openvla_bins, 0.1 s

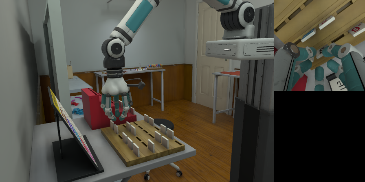R -74 94 777, 4 97 22, -91 13 -40, 29, tips 0 -22 146, 21 -7 146, 13 18 146, -13 18 146, -21 -7 147. Camera 324, -3 -98 -22

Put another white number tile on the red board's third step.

128 132 128 128 128 128 47 128 128 128 128 128 128 128 128 128 128 128 128 128 128 128
